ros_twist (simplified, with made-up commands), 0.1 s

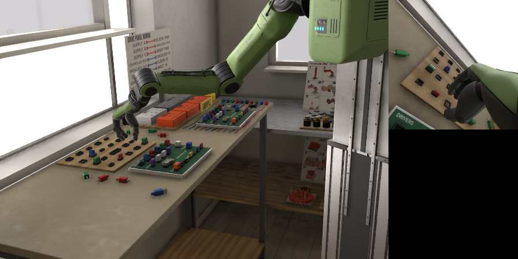R 459 -517 94, -22 -12 -97, 49 -87 0, 28, tips 15 26 125, 24 68 126, 6 68 125, -10 40 66. Base. Camera 1061 755 545, -54 -79 -30, -82 57 -4

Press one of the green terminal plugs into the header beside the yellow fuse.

twist: {linear: {x: 0.181, y: -0.080, z: -0.048}, angular: {x: 0.15, y: -0.21, z: 0.03}}
gripper: {position: 0.027}
thumb: {thumb_x: 0.000, thumb_y: 0.000, thumb_z: 0.000}
index: {index_x: 0.000, index_y: 0.000, index_z: 0.000}
middle: {middle_x: 0.000, middle_y: 0.000, middle_z: 0.000}
ring: {ring_x: 0.000, ring_y: 0.000, ring_z: 0.000}
cmd_vel: {linear: {x: 0.000, y: 0.000}, angular: {z: 0.00}}
